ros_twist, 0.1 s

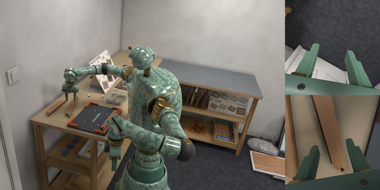R 475 -442 83, 0 0 -100, -95 33 0, 46. L 371 410 209, 1 0 -100, 25 97 0, 46. Base. Camera 602 1181 978, -35 -82 -46, -93 35 9

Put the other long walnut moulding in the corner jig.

right_twist: {linear: {x: 0.001, y: 0.000, z: -0.024}, angular: {x: 0.00, y: 0.00, z: 0.00}}
right_gripper: {position: 0.046}
left_twist: {linear: {x: 0.000, y: 0.000, z: 0.000}, angular: {x: 0.00, y: 0.00, z: 0.00}}
left_gripper: {position: 0.046}
cmd_vel: {linear: {x: 0.000, y: 0.000}, angular: {z: 0.00}}
